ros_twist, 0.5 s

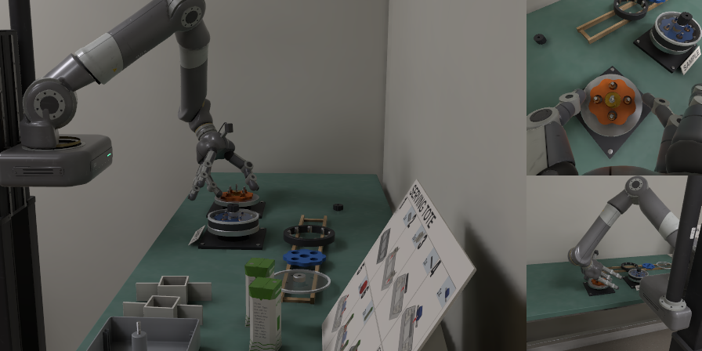R 475 236 69, 47 -53 -71, -74 -67 2, 99, tips 0 -62 176, 30 124 157, 0 60 178, -30 123 159. Base. Camera 640 -1629 519, -5 97 -22, 100 5 0

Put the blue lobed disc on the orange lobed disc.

twist: {linear: {x: 0.058, y: -0.132, z: 0.059}, angular: {x: 0.02, y: 0.01, z: -0.36}}
gripper: {position: 0.100}
thumb: {thumb_x: 0.000, thumb_y: 0.000, thumb_z: 0.000}
index: {index_x: 0.000, index_y: 0.000, index_z: 0.000}
middle: {middle_x: 0.000, middle_y: 0.000, middle_z: 0.000}
ring: {ring_x: 0.000, ring_y: 0.001, ring_z: -0.002}
cmd_vel: {linear: {x: 0.000, y: 0.000}, angular: {z: 0.000}}
